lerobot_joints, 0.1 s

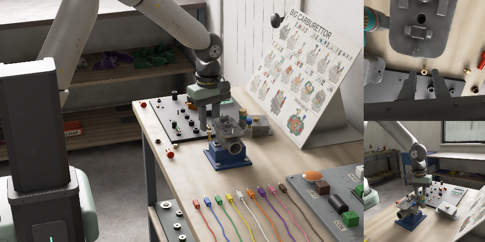R joints 74 23 -5 111 3 47 85, 139 -458 905, 0 1 -100, -26 97 1, 28. Torso joints 463. Camera -1285 -23 1649, 87 -22 -44, -26 -96 -3
{"j1.pos": 73.9, "j2.pos": 22.9, "j3.pos": -4.8, "j4.pos": 110.6, "j5.pos": 2.8, "j6.pos": 46.9, "j7.pos": 85.0, "grip.pos": 25, "t1.pos": 463.1}

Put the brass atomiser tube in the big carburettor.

{"j1.pos": 75.1, "j2.pos": 23.7, "j3.pos": -3.2, "j4.pos": 111.2, "j5.pos": 2.0, "j6.pos": 45.5, "j7.pos": 85.7, "grip.pos": 25, "t1.pos": 462.2}
